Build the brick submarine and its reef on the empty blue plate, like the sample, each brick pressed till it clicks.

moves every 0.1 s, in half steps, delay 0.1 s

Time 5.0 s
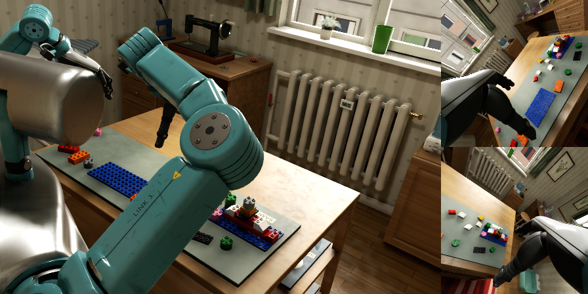C527 R490601452500600500583500555096t515488623i521606624m504606625e507565376 L421609515500600500417500445096t515512623i521394624m504394625e350612501

hold
B501501505
B502502518
B504505536
B505507551
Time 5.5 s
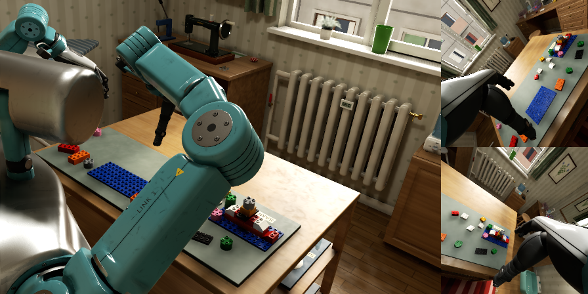C527 R488601456500600500581500558096t515488623i521606624m504606625e507565379 L417609516500600500419500442096t515512623i521394624m504394625e347612501

B506508560
B507509564
B507509563
B506507556
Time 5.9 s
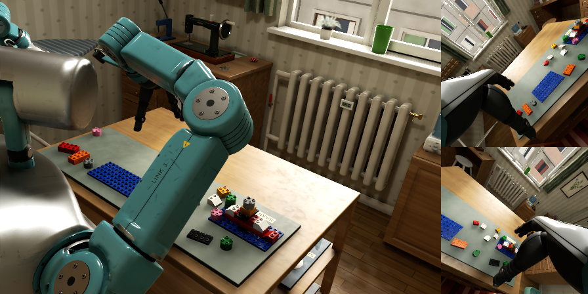C527 R472601473500600500569500572096t515488623i521606624m504606625e506565400 L391609519500600500431500428096t515512623i521394624m504394625e327612492

B504505544
B503504528
B501502511
hold
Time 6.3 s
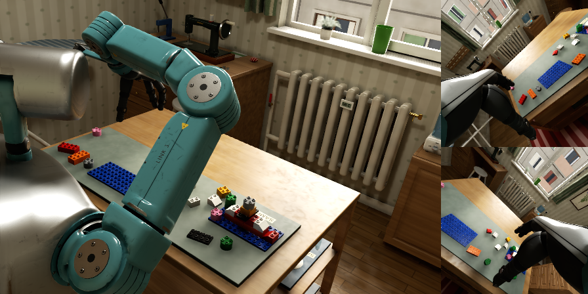C527 R461601483500600500560500580096t515488623i521606624m504606625e502565416 L375609519500600500440500420096t515512623i521394624m504394625e313612483

hold
hold
hold
hold
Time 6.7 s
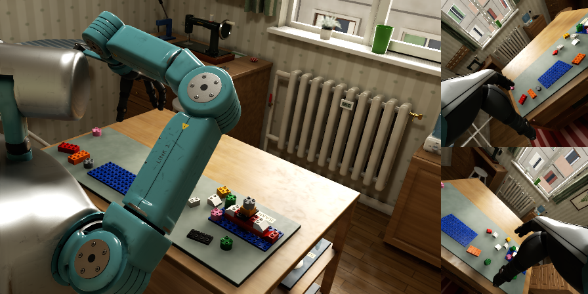C527 R461601483500600500561500579096t515488623i521606624m504606625e502565416 L375609519500600500439500420096t515512623i521394624m504394625e312612483

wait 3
L499502502
hold
L498504504498498499500
L498508504497496496500
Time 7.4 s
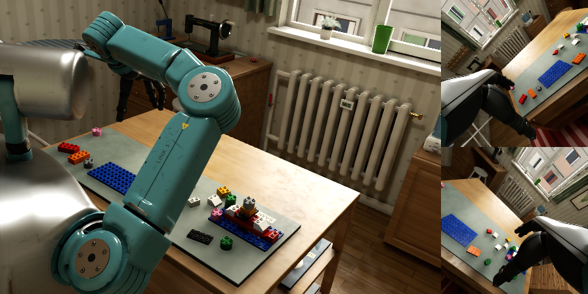C527 R461601483500600500561500579096t515488623i521606624m504606625e502565417 L375610519500600499440500420096t515512623i521394624m504394625e312612483

L497510505497496496500e496510500
L497512505497496496500e500512500
L498512508497494496500e499512502
Re502502501 L500516509497494496500e500514500
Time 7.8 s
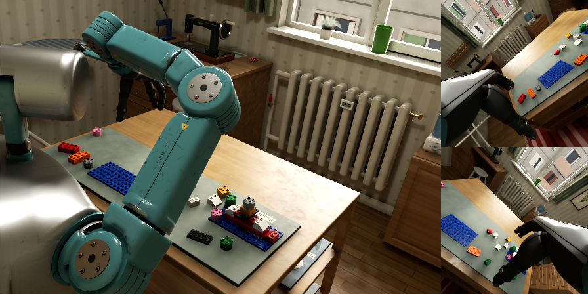C527 R461601483500600500561500579096t515488623i521606624m504606625e502565417 L375612520503600498442500418096t515512623i521394624m504394625e312614483

L500518509496494495500e501516498
Re502502501 L500520509494494495500e500520500
L503524511494496495500e504524502
L507524513495496493500e505526503
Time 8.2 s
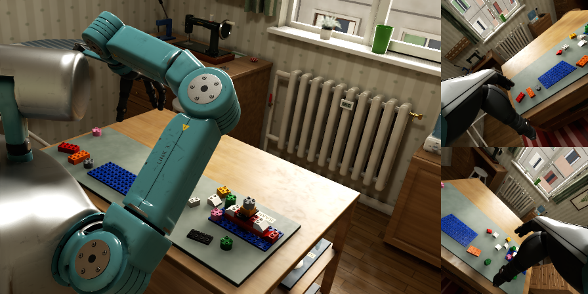C527 R461601483500600500561500579096t515488623i521606624m504606625e502566417 L375616522506600494446499416096t515512623i521394624m504394625e312617482

L510528512493496492500e505528503
L514528512493496492500e505526503
L519530510493498492500e510528507
L526530511493500492500e512530511
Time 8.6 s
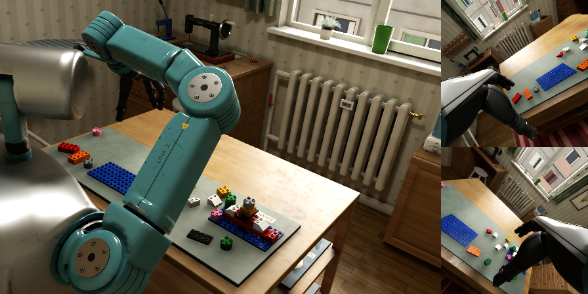C527 R461601483500600500561500579096t515488623i521606624m504606625e502565417 L378622525513599489448497415096t515512623i521394624m504394625e314624484

L531530510494502490500e518534514
L537530511494502490500e522532518
L544530507493504492500e526530523
L549528505495506493500e528528524
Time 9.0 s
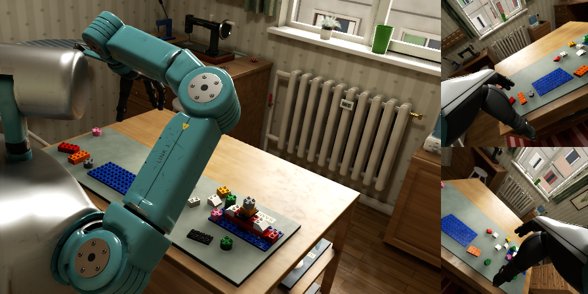C527 R461601483500600500561500579096t515488623i521606624m504606625e502565417 L385627526518597485446497416096t515512623i521394624m504394625e317629486

L555524502495508493500e532524526
L561520500497508494500e536518530
L564518498497510496500e538516531
L568516495499512497500e540514532
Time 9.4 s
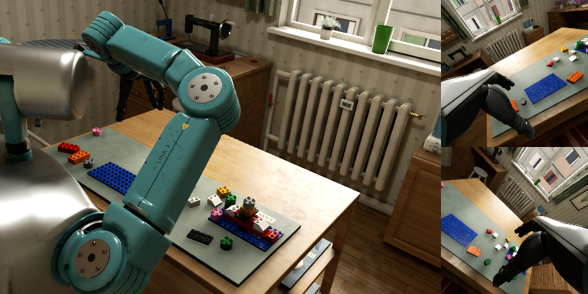C527 R461601483500600500561500579096t515488623i521606624m504606625e502565417 L397632526521596480442496419096t515512623i521394624m504394625e323633492

L570510491499514497500e541508533
L569508489501514498500e541502533
L570504487503514499500
L569502484504514500500
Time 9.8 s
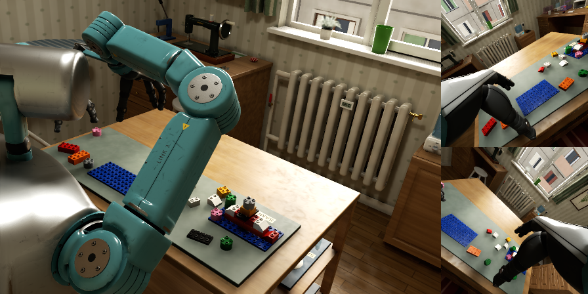C527 R461601483500600500561500579096t515488623i521606624m504606625e502565417 L411634524520596478434497425096t515512623i521394624m504394625e331635499

L566500482505514503500e541488530
L561500482507512504500e540478528
L555498481509512505500e534474525
L550498481511512506500e534474522
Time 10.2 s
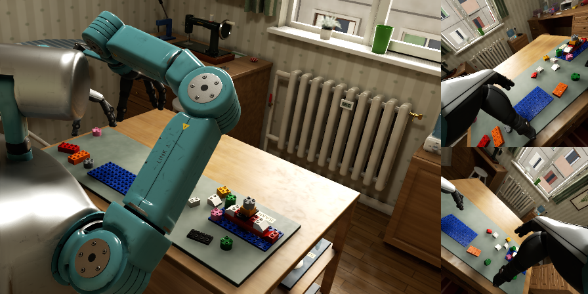C527 R461601483500600500561500579096t515488623i521606624m504606625e502565417 L424634521515597481427498432096t515512623i521394624m504394625e341632505

L547498484511510506500e532472521
L542498484510510507500e528470519
L537498485510510507500e527470517
L531498489511508506500e523470512
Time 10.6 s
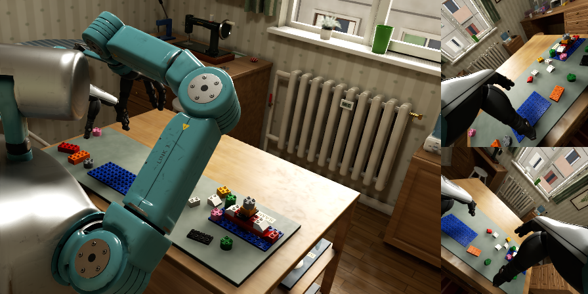C527 R461601483500600500561500579096t515488623i521606624m504606625e502565417 L434634517508599488421499438096t515512623i521394624m504394625e349625511

L525500491511506506500e519472510
L523500491510504507500e518472509
L519498494508504506500e514472507
L514498494507504504500e509478505
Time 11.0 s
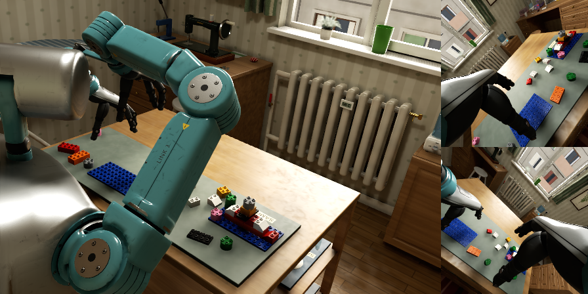C527 R461601483500600500561500579096t515488623i521606624m504606625e502565417 L439634516503600495420499441096t515512623i521394624m504394625e352620512

L510500494507504504500e507484504
L508500497507502504500e510486503
L507498499e508488502
L503498499502500501500e506492501
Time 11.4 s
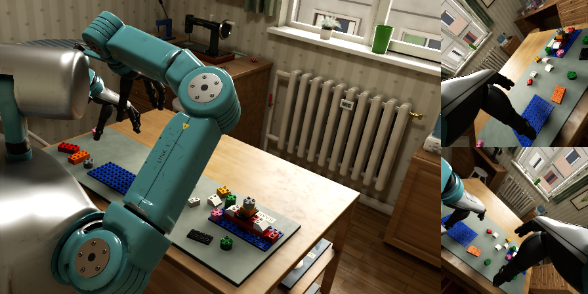C527 R461601483500600500561500579096t515488623i521606624m504606625e502565417 L441634515501600500418500442096t515512623i521394624m504394625e355616513

L500500500e500494500
Le500498500
L500500500
hold
hold
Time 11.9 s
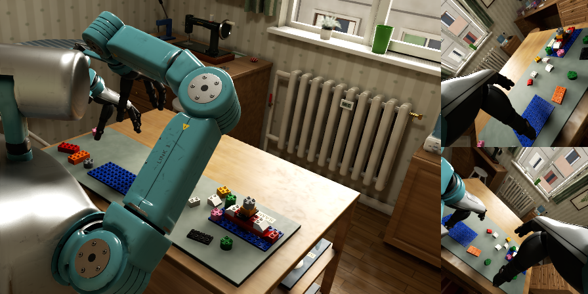C527 R461601483500600500561500579096t515488623i521606624m504606625e502565417 L441634515500600500418500442096t515512623i521394624m504394625e355615513

R521502486 L524502485500506500500t500498501i500502501m500503500
R546506472 L547504470500514500500t500492501i500508501m500508500
R572514457 L572514454502520501500t500489501i500511501m500512500
R585524450 L583526444502524501500t500488500i500513500m500512500
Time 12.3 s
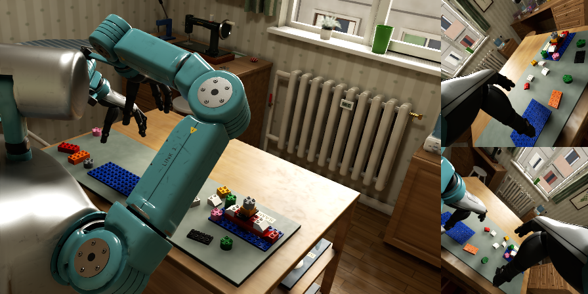C527 R467602479500600500561500580096t515488623i521606624m504606625e506566414 L447634512500600500415500448092t515507624i521400626m504399625e360616514

R590532445e582522434 L590534441500526500500t500488500i500511500m500512500
R590534445 L592534440500526500500t500488500i500511500m500512500
R590534445 L591536439500526500500t500486500i500512500m500512500
R590536445 L590538441500526500500t500498500i500502500m500504500
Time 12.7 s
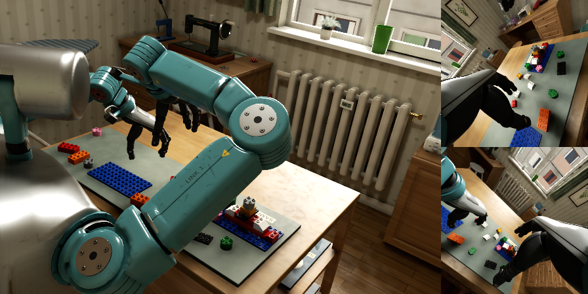C527 R488609466500600501561500580096t515488623i521606624m504606625e527572397 L468642497499600500406499466058t515490624i521417626m504416625e382620515

R590536445 L589540443498524499500t500488499i500506499m500503499e580516485
R590536445 L589540443499524497500t500499500i500502500m500502500
R590538445 L589540443501526498500t500496500i500505500m500505500
R589538447 L590540441501526498500t500499500
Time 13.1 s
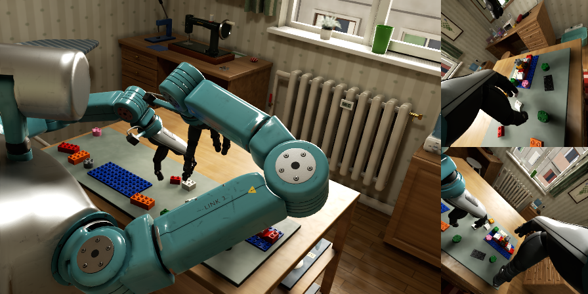C527 R506617455500600501561500580096t515488623i521606624m504606625e539583380 L487650485499600500401500484048t515484624i521421625m504420625e400623511

R587540446e530550405 L587542442501524498500t501486498i500509499m500503499
R587540446e519546404 L584544443500524500500t500499500i500501500m500501500
R587538446 L580542447500524500500t500491499i500506499m500504500
R589540447 L576540450501522498500t499506501i500497501m500500501
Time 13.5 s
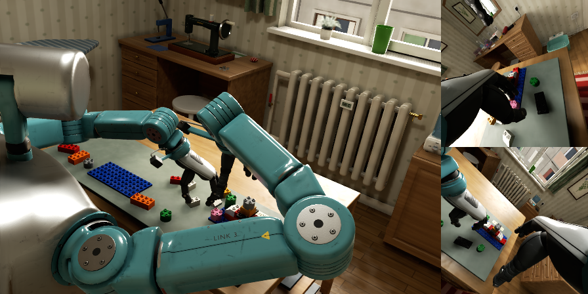C527 R522624445500600500561500580096t515488623i521606624m504606625e543591365 L502658475499600500400499500038t516478624i521426625m504423625e412626505

R589542447 L568536457499518497500
R587542446 L558534463499516497500
R587542446 L547530470500514500500
R587544446 L538526475500510500500e530494473
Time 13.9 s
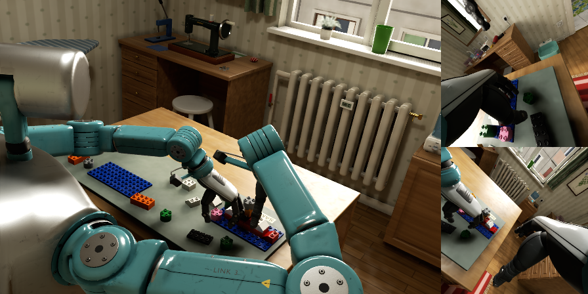C527 R543634432500600500561500580096t515488623i521606624m504606625e541604343 L517666465499600500401499514043t515482624i521424626m504424626e426630493

R583544449 L528522481501506498500e520488483
R577544452 L519518490501504498500e512490490
R563540461 L509510496
R547534470 L503504499
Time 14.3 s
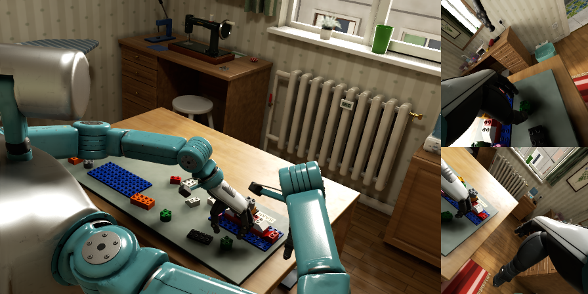C527 R557642423500600500561500580096t515488623i521606624m504606625e538609334 L521670462500600501402500517043t515482624i521424626m504424626e429628491

R525520486
R509508496
hold
hold
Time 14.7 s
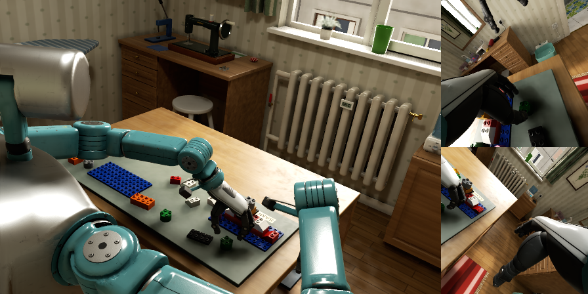C527 R562645420500600500561500580096t515488623i521606624m504606625e536611330 L521670462500600501402500517043t515482624i521424626m504424626e430628491

hold
L496520503e495500504
L495538504498502499500e492502507
L495538504e495508504
L499528502e497508501
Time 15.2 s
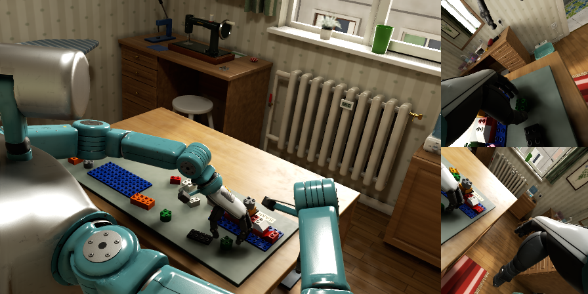C527 R562645421500600500561500579096t515488623i521606624m504606625e536611330 L521676463500600500402500518043t515482624i521424626m504424626e429628491

hold
hold
hold
L500500500t500496500i500505500m500503500
Lt500491500i500510500m500509500
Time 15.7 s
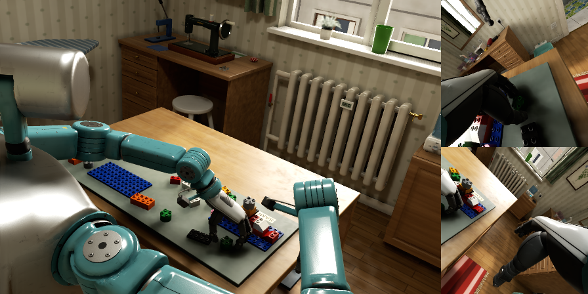C527 R562645421500600500561500579096t515488623i521606624m504606625e536611330 L521678463500600500402500518043t515482624i521424626m504424626e428629491

Lt500488500i500507500m500512500
Lt500495500i500507500m500506500
Lt500501500i500503500m500505500
Lt501496499i500506498m500501499
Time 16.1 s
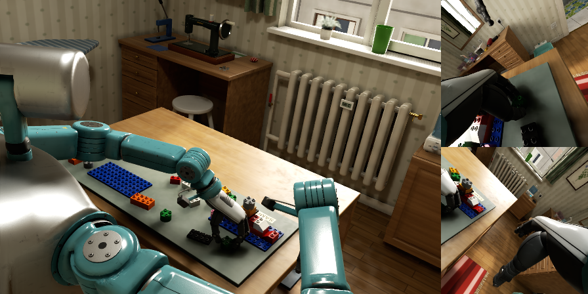C527 R562645421500600500561500579096t515488623i521606624m504606625e536611330 L521678463500600500402500518027t515475625i521432626m504433626e428629491

Lt501490497i500508497m500502498
Lt502485496i500509497m500502498
L497498501
L488482510500498500500i499509498e493482514
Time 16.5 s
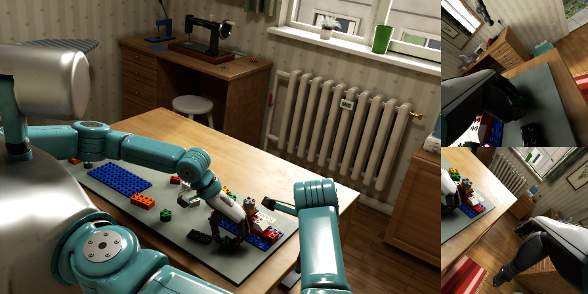C527 R562645421500600500561500579096t515488623i521606624m504606625e536611330 L521678463500600500402500518025t515474624i522434625m504434625e428629492

L477464522m500503499
L454460544500498500500
L434468560499496502500
L422478572
